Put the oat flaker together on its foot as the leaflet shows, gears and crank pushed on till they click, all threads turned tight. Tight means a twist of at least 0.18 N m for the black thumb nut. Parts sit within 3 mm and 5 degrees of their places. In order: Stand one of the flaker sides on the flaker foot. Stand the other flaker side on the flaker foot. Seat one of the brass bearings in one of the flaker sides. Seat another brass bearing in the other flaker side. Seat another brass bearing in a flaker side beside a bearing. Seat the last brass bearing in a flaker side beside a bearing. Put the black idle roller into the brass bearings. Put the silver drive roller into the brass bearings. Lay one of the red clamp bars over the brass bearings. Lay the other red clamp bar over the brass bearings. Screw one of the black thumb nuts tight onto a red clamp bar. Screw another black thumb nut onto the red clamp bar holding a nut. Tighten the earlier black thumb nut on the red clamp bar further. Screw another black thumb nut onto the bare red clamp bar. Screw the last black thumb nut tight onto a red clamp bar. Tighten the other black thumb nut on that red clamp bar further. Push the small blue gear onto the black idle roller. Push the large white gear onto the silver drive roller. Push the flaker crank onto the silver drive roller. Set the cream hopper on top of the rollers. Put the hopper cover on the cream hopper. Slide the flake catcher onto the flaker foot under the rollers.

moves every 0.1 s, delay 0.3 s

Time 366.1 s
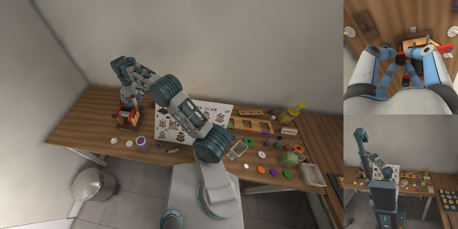C555 R440651381500600500414500449035t500473658i527500657m500527657r473500657e494581335 E510555

R500500500501444500500
R500499500500444501500
R500500500500444500500
R500500500500448500500
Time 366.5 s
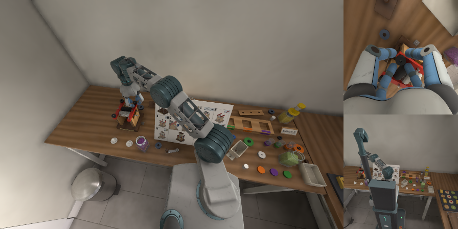C555 R440651382500600500480500402035t500473658i527500657m500527657r473500657e494582335 E510555

R500500499500467500500
hold
R500500500500498500500
hold
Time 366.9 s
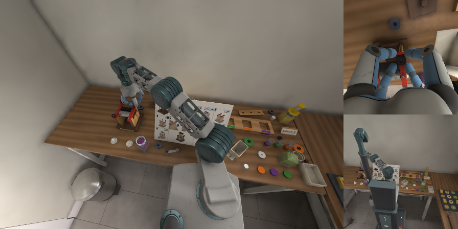C555 R440651381500600500553500415035t500473658i527500657m500527657r473500657e495584335 E510555

hold
Rt500506500i496500500m500496500r505500500
hold
Rt500506500i496500500m500496500r505500500
Rt500504500i496500500m500496500r505500500
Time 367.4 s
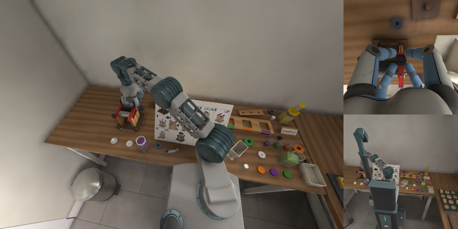C555 R440651381500600500558500418035t500473658i527500657m500527657r473500657e495584335 E510555

Rt500501499i496500500m500496500
Rt500502499i499500500m500499500r501500500
Rt500505498i496500498m500496498r505500498
Rt500508497i491500496m500491496r509500495
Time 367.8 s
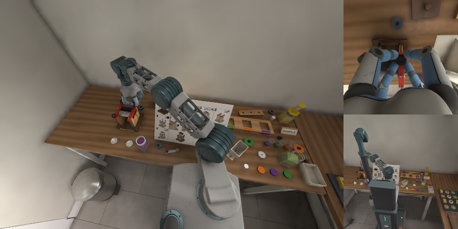C555 R440651381500600500557500418024t500479658i523500657m500522657r479500657e495584335 E510555

Rt500510496i488500494m500488494r513500493
R500500500500503500500i488500494
R501500500500509500500t500507497i492500496m500492496r508500496
R501499500500527500500e502501500
R500499499500545500500
R500500499500554500500i491500496r509500496
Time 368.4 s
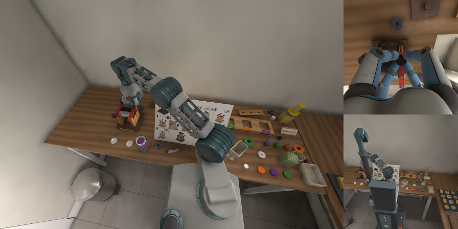C555 R440651381500600500554500416019t500481657i520500656m500519656r482500656e495584335 E510555

R500499499500556500500t500508496i490500495m500490495r510500495
R501499499500556500500t500509495i488500494m500489494r512500494
R501499499500556500500t500510495i487500494m500488494
R500499499500556500500i488500494
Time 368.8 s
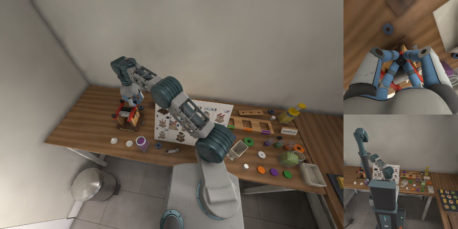C555 R440651382500600500492500400019t500481657i520500656m500519656r482500657e495583335 E510555

R500499499500556500500e498500500
R500499499500556500500
R500499499499556500500
R500499499499556500500
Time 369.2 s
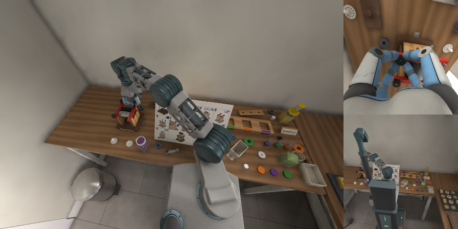C555 R440651382500600500422500438019t500481657i520500656m500519656r482500657e494581334 E510555

R500499499500556500500
R500499499500556500500
R499499499500556500500
R499499499500556500500
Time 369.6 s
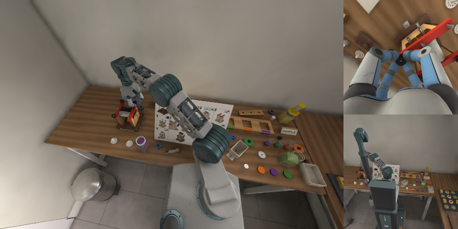C555 R440651382500600500401500516019t500481657i520500656m500519656r482500657e494580334 E510555

R499499499500556500500
R499499499500556501500
R499499499500556501500
R499499499500556500500e499498499
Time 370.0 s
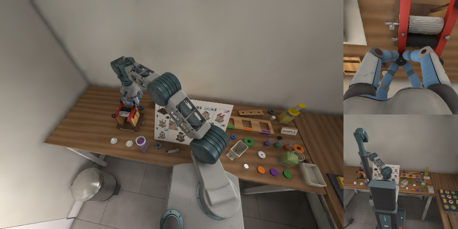C555 R440651382500600500445500583019t500481657i520500656m500519656r482500657e493578334 E510555

R499499500500556500500
R499499500500556500500
R499499500500557500500
R499499500500556500500
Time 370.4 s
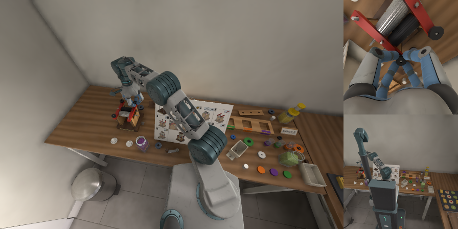C555 R440651381500600500524500597019t500481657i520500656m500519656r482500657e492576333 E510555

R499498500501556500500
R500498500501556500500
R500499500500556500500
R500499500500556501500
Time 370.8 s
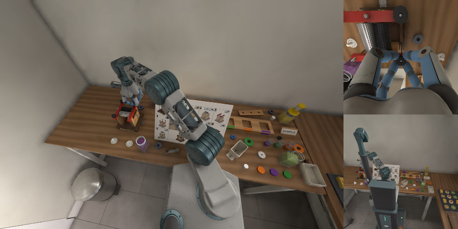C555 R440651381500600499588500548019t500481657i520500656m500519656r482500657e491575332 E510555

R500498500500553500500
R500498500500534500500
hold
hold
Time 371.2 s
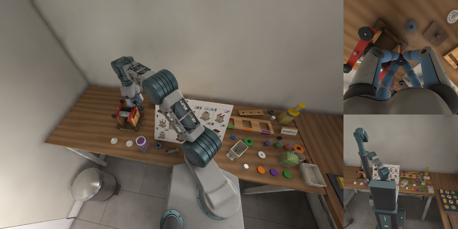C555 R440651381500600500595500469019t500481657i520500656m500519656r482500656e490573331 E510555

Rt500507497i490500495m500490495r510500495
Rt500506498i492500496m500492496r508500496
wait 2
R501497500
Re503501501
hold
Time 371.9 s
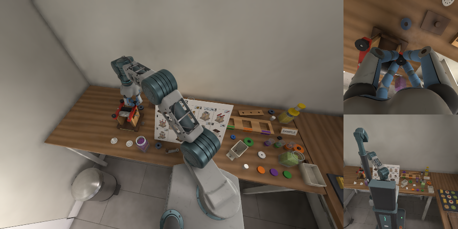C555 R440651381500600500587500451020t500481657i520500656m500520656r482500656e489572331 E510555

Rt500508496i489500495m500490495r511500495
Rt500509496i488500495m500488495r512500494
R501497500500499500500t500504498i494500497m500494497r506500497
R501497500500496500500t500499500i501500500m500501500r499500500
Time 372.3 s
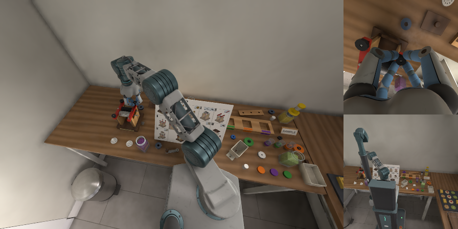C555 R440651381500600500587500451020t500481657i520500656m500520656r481500657e490573331 E510555

R500497500501483500500t500498500i503500500m500502500r498500500
R500497500501463500500t500496500i504500500m500504500r496500500
R501499499500449500500t500493500i506500500m500506500r494500500
R501500500500445500500i506500500m500507500r494500500
R500500500500444500500i502500501m500503501
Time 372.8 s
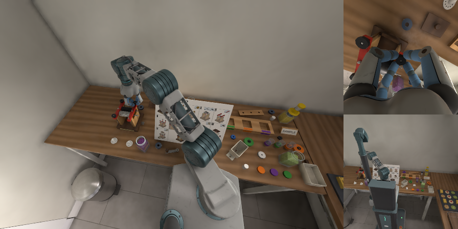C555 R440651381500600500592500460023t500479658i522500657m500521657r480500657e490573331 E510555

R500500499500444500500t500499500
R500501499500444500500
R501500500500444500500
R501500500500443499500
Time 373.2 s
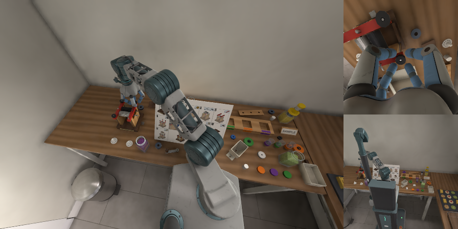C555 R440650382499600500593500536036t500473658i528500657m500528657r474500657e491573332 E510555

R500500500500443500500e503507504
R499500500500444500500
R501500500500445500500
R500500500500444500500
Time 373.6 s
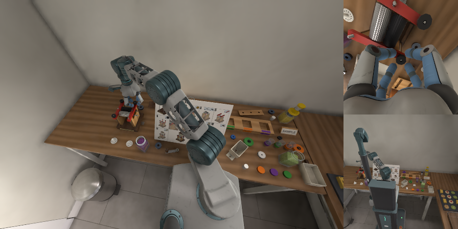C555 R440650381500600500536500593035t500473658i527500658m500527658r473500657e492575332 E510555

R500500500500444500500
R501500500500444500500
R500500500500444500500
R500500500500444500500
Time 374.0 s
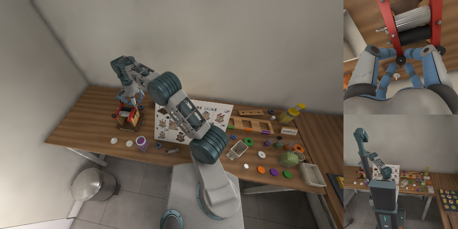C555 R440650381500600500455500589035t500473658i527500658m500527658r473500657e493577334 E510555

R500500500500444500500e502506502
R500499500501444500500
R500500500501444500500
R500500500500444500500
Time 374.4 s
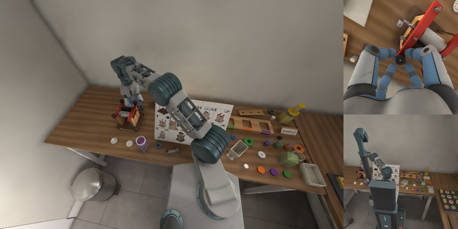C555 R440650381500600500404500528035t500473658i527500658m500527658r473500657e494578334 E510555

R500500499500444500500
R501500500500444500500e502507502
R500499500500444500500
R500500500500444500500
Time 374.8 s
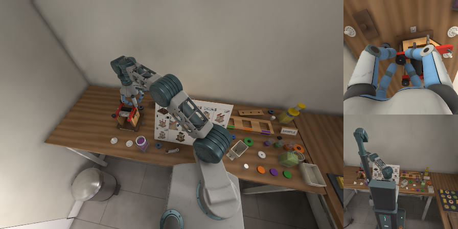C555 R440650381500600500415500448035t500473658i527500658m500527658r473500657e494580335 E510555

R500500500501444500500
R501500500501444500500
R500500500500444500500
R500500500500456500500
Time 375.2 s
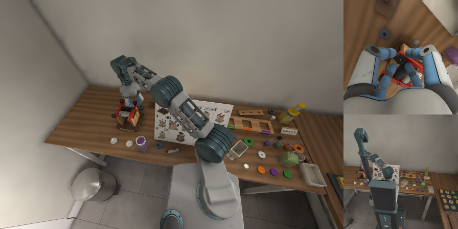C555 R440650381500600499481499402035t500473658i527500658m500527658r473500657e495583335 E510555

R500500500500478500500
hold
hold
hold
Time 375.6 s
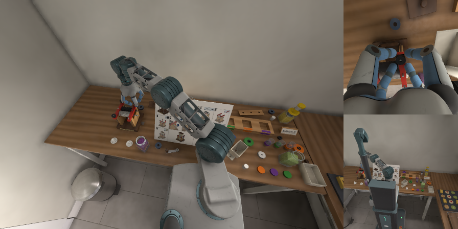C555 R440650381500600500554500416035t500473658i527500658m500527658r473500657e495584335 E510555

hold
R500500500
R500501500
hold
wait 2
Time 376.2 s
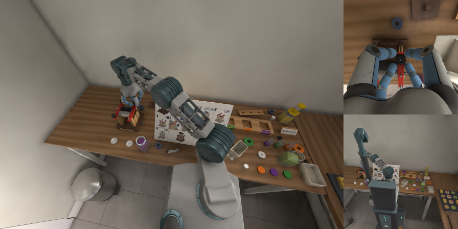C555 R440650381500600500558500418035t500473658i527500658m500527658r473500657e495584335 E510555

Rt500505500i495500500m500494500r504500501
hold
Rt500505500i495500500m500494500r504500500
Rt500505500i495500500m500495500r506500500
Rt500502499i497500499m500497499r504500499
Rt500505497i492500496m500493496r507500496
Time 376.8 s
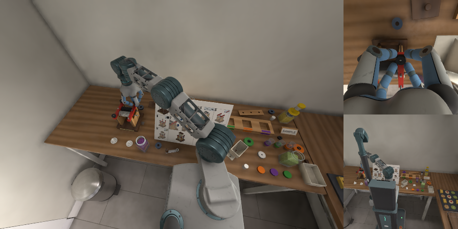C555 R440651381500600500558500418028t500476658i524500658m500523658r475500658e495584335 E510555

Rt500506496i490500494m500490494r509500495
Rt500507497i490500495m500490495
R500499500500501500500
R500499500500504500500t500506498
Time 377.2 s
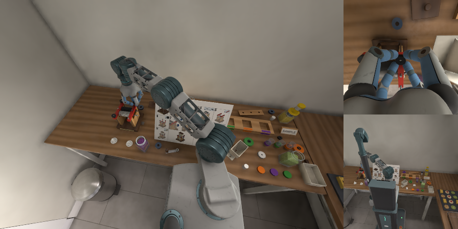C555 R440651381500600500558500418023t500479657i521500658m500520658r479500657e495584335 E510555

R500499500500517500500
R500499499500537500500e501501500
R500499499500551500500
R500499500500556500500t500507497i488500495m500488495r510500496
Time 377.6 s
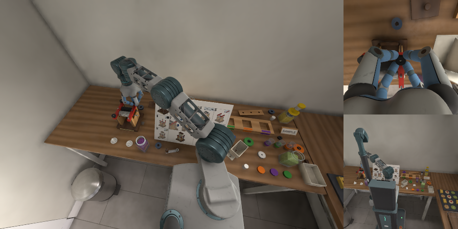C555 R440651381500600500556500417021t500479657i520500657m500520657r480500656e495584335 E510555

R500499500500556500500t500508496i487500494m500487494r511500495
R500499500500556500500t500509495i486500493m500486493r512500494
R500499500500556500500t500509496
R500499499500556500500
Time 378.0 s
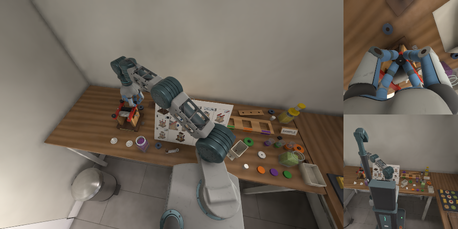C555 R440651381500600500493500400021t500479657i520500657m500520657r480500656e495583335 E510555

R500499499500556500500e500498499
R501499499500556500500
R501499499500556500500
R501499499500557500500
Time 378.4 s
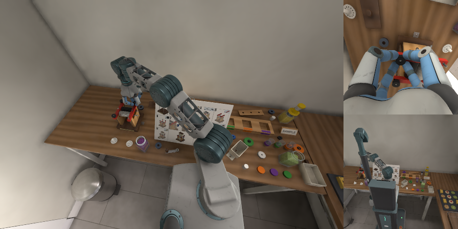C555 R440651381500600500422500437021t500479657i520500657m500519657r480500656e494581334 E510555

R501499499499557500500
R500499499499556500500
R500499499500556500500
R500499499500556500500
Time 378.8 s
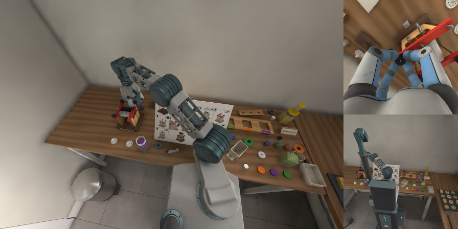C555 R440651381500600500401500516021t500480657i520500656m500519657r480500656e494579334 E510555

R500499499500556500500
R500499499500556500500
R500499499500556500500e500499499
R500499499500556501500
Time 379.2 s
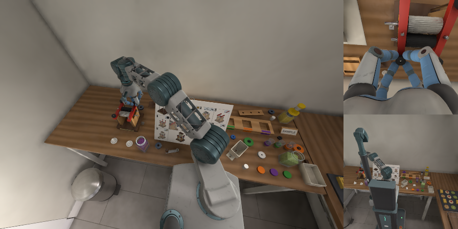C555 R440651382500600500445500583021t500480657i520500657m500519657r480500656e493578333 E510555

R500499499500556501500
R500499499500556500500
R500499499500556500500
R500499499500556500500
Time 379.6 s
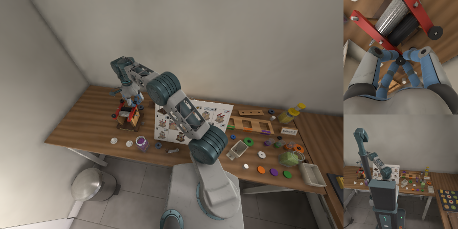C555 R440651381500600500524500597021t500480657i520500657m500519657r480500656e492576333 E510555

R500498499500556500500
R500499499500556500500
R500499499500556500500
R500498499500556500500
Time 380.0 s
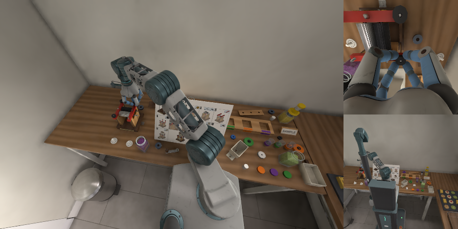C555 R440651381500600500588500548021t500480657i520500657m500520657r480500656e491574332 E510555

R500498499500544500500
R500498500500522500500
hold
Rt500507497i488500495m501488494r509500496
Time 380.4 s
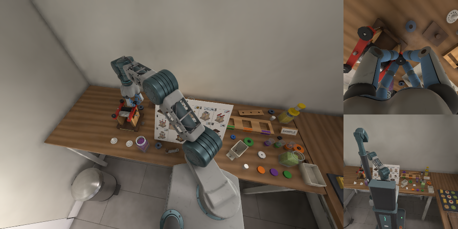C555 R440651381500600500595500468021t500480657i520500657m500519657r480500656e490573331 E510555

Rt500506497i491500496m501490495r507500497
Rm501490496
Rm501490495
Rm501490495
R500497499
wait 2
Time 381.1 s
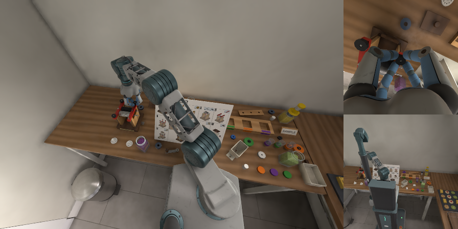C555 R440651381500600499587500451021t500479657i521500657m500520657r480500656e489573331 E510555

Rt500505498i491500496m501491496r506500497
R500497500t500502499i497500499m500497499r502500499
Rt500499500i501500500m500501500r499500500
Rt500497500i503500500m500503500r497500500
Rt500495500i505500500m500505500r495500500
R500499499
Rm500504500
Rt500498500i502500500m500503500r498500500
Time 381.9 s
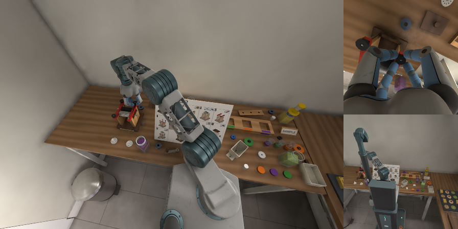C555 R440650381500600500587500451026t500477657i523500657m500522657r478500657e489573331 E510555

R501501500i502500500r498500501
R501502500
hold
hold
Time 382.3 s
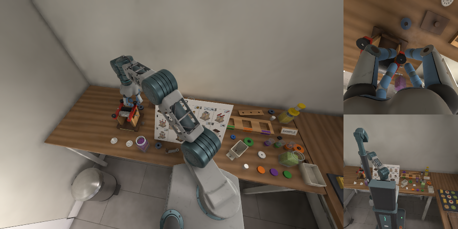C555 R440650381500600500587500451035t500473657i527500657m500527657r474500657e489572331 E510555

hold
R500496500t500501500i497500499m500497499r503500499
R501490500t500508497i486500494m500486494r515500494
R504481500500499500500t500502499i495500498m500494498r506500498
R510476501500497500500t500510496i484500493m500484493r516500493
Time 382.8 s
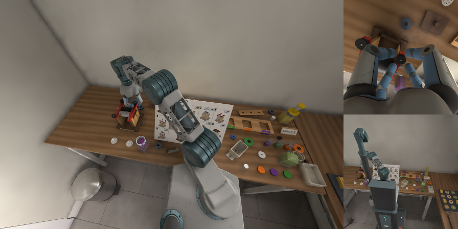C555 R440651381500600500587500451036t500473657i528500657m500527657r472500658e489572331 E510555

R523475504500493501500t500499501i501500501m500501501r499500501
R536476506500490501500t500506498i491500496m500491496r509500496
R546477507500487501500t500495503i510500505m500511505r489500505e538481500
R550479508499484501500
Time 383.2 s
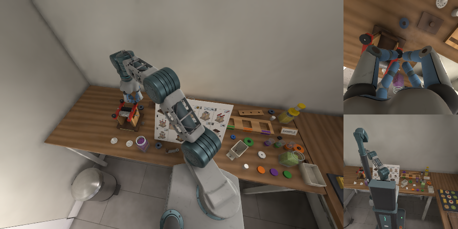C555 R443642382500600500589500454016t500480654i516500653m500515653r485500653e491570330 E510555

R553480509499484501500
R553480508499484501500
R552479507499484501500
R553480508499484500500
